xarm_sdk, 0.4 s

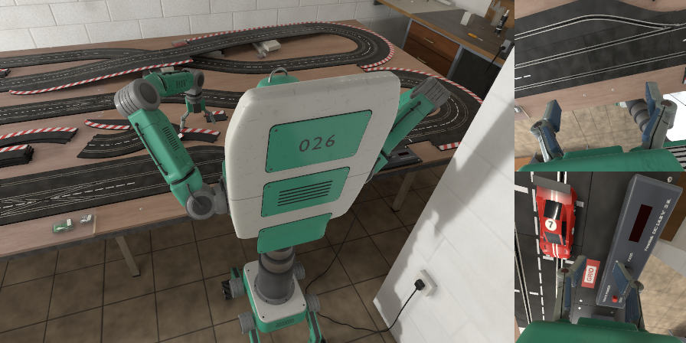R 340 -705 83, 1 -3 -100, -100 0 -1, 44. L 470 219 268, 0 0 -100, 0 -100 0, 116. Base. Camera -719 332 1080, 70 -23 -68, -29 -96 2
right.set_servo_cartesian([339.7, -704.7, 83.0, -179.6, -1.8, -89.8])
right.set_gripper_position(323)
left.set_servo_cartesian([470.3, 218.9, 268.1, -180.0, 0.1, 0.0])
left.set_gripper_position(850)
base.move(0.0, 0.0, 0.0)

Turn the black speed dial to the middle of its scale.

right.set_servo_cartesian([282.2, -692.5, 82.2, -179.9, -0.4, -90.2])
left.set_servo_cartesian([470.5, 218.9, 268.1, -180.0, 0.1, 0.0])
base.move(-0.1, -0.2, 0.0)
